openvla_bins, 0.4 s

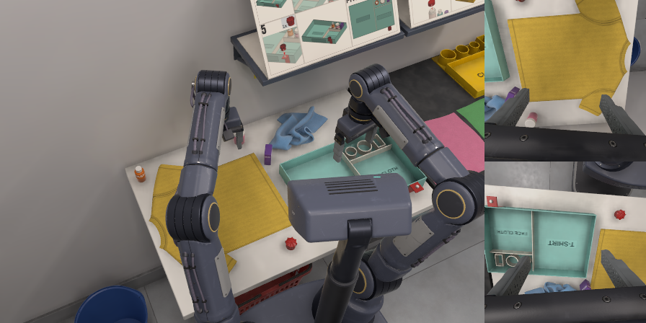R 286 -36 1261, 2 62 78, -83 45 -33, 98. L -61 -34 1288, 2 62 79, -96 23 -15, 98. Base. Camera 1274, -2 -62 -79

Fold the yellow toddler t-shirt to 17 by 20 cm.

104 140 133 127 98 89 199 125 164 114 130 158 167 199 128 128 128
